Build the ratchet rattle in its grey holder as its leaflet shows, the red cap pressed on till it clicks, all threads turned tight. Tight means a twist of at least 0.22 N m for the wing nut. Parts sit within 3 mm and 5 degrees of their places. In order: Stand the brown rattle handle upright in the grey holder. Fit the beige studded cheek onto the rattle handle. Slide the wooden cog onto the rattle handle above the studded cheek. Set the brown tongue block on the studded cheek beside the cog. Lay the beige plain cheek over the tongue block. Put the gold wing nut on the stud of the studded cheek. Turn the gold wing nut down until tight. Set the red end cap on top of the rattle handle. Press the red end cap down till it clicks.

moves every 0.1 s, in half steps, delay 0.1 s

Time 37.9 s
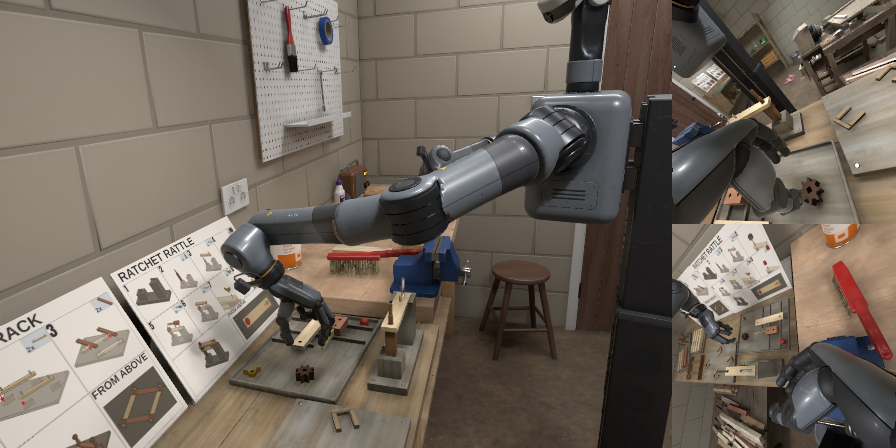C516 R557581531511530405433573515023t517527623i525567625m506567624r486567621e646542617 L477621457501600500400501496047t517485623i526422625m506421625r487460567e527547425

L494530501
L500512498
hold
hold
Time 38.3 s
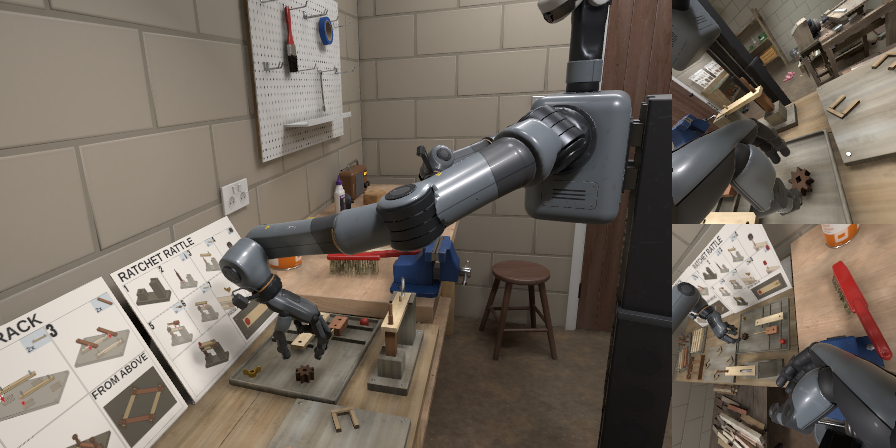C516 R557581531511530405433573515023t517527623i525567625m506567624r486567621e646542617 L476625457499600500400499496047t517485623i526422625m506421625r487460567e527549427

hold
hold
L500508500
L502518500
L502530498500500498500
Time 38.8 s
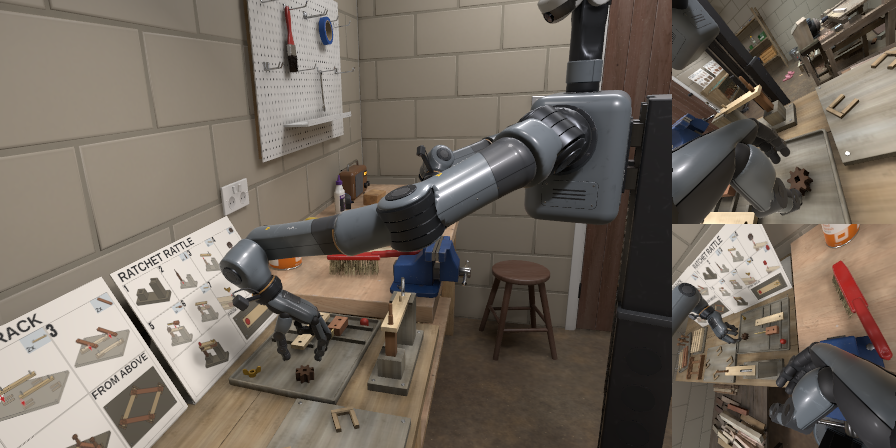C516 R557581531511530405433573515023t517527623i525567625m506567624r486567621e646542617 L476627457499600500400499496047t517485623i526422625m506421625r487460567e527550428

L502538498
L500538500
L500532500500502500500
L500520500
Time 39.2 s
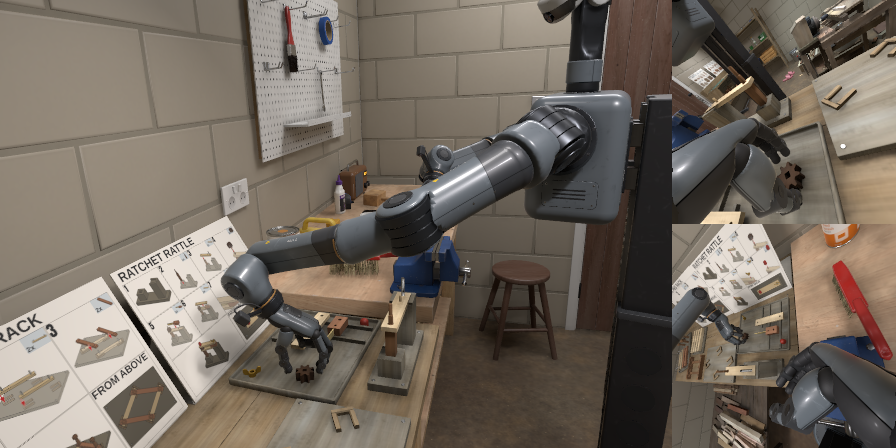C516 R557581531511530405433573515023t517527623i525567625m506567624r486567621e646542617 L476635456501600500400501496047t517485623i526422625m506421625r487460567e527554433

L502512500
hold
hold
Lt500497500i500503500m500503500
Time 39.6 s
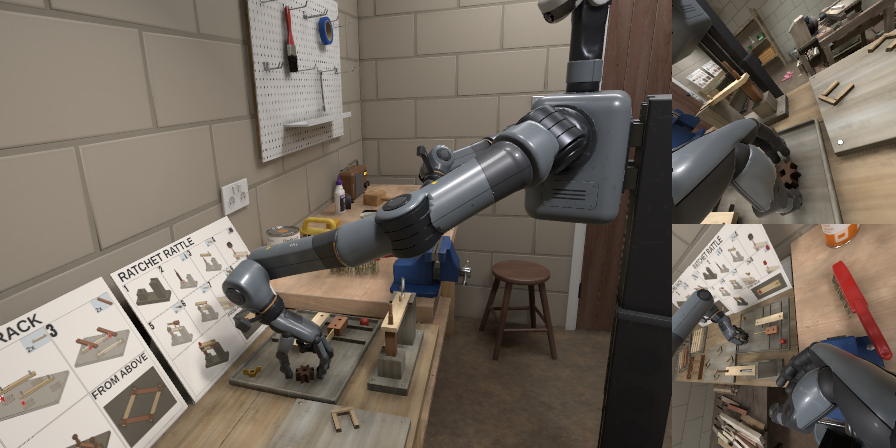C516 R557581531511530405433573515023t517527623i525567625m506567624r486567621e646542617 L477637456500600500400500497047t517485623i526422625m506421625r487460567e527555433

Lt500495500i500505500m500505500
Lt500495500i499505500m500505500
Lt500495500i499506500m500505500
Lt500496500i499506500m500505500
Lt500496500i499506500m500505500
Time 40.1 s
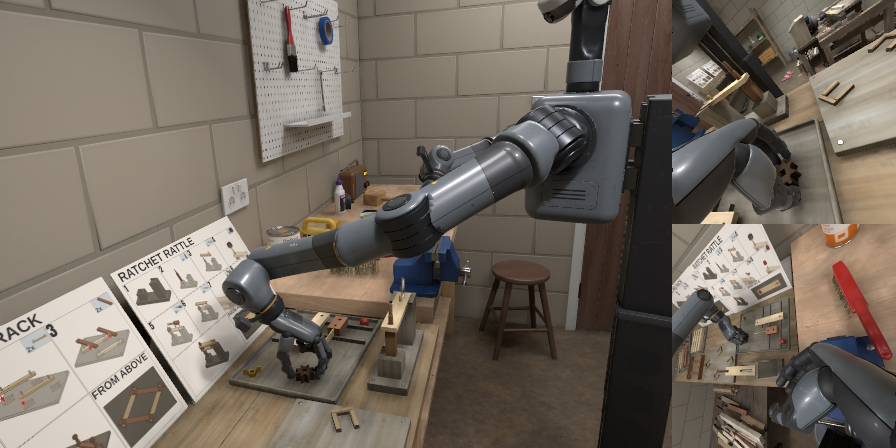C516 R557581531511530405433573515023t517527623i525567625m506567624r486567621e646542617 L477636456500600500400500497036t517480624i526428625m506427625r487460567e527554433

Lt500496500i499506500m500505500
Lt500495499i500503499m500502499
Lt502483496i499508497m500507497r500500498
Lt503471491i499513496m500512495r500500497
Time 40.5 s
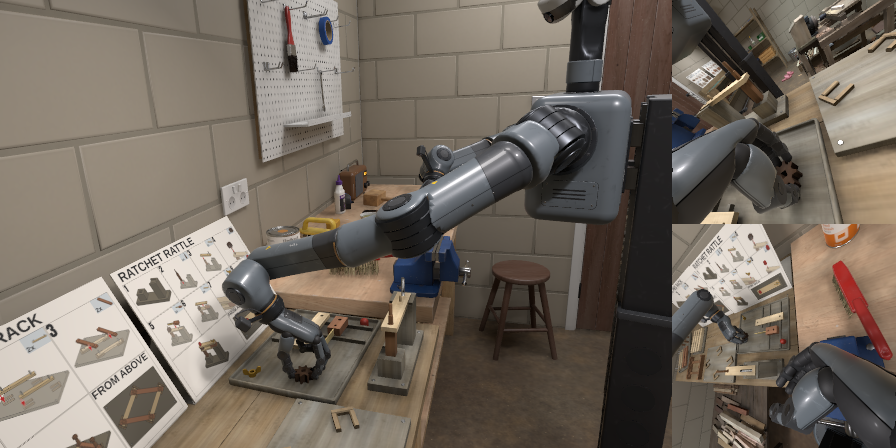C516 R557581531511530405433573515023t517527623i525567625m506567624r486567621e646542617 L477636456500600500400500497031t517479624i525432625m506431625r487460567e527554433

Lt503470490i499514496m500514495
L500500500t502478494i499512497m500512496r500500497
Lt502482495m500511497r500500497
Lt502482495
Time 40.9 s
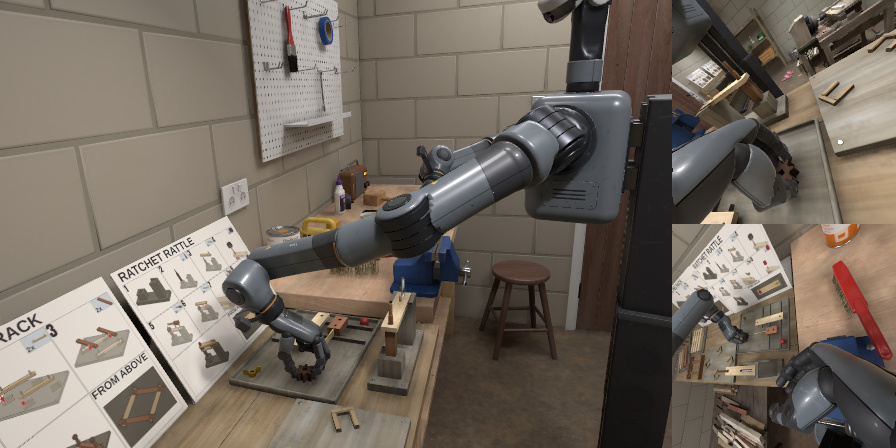C516 R557581531511530405433573515023t517527623i525567625m506567624r486567621e646542617 L477637456500600500400500497023t517473623i525434624m506433624r487460563e527555433

Li499511497m500510497r500500497
hold
L500496500
L500488500t502480494r500499497
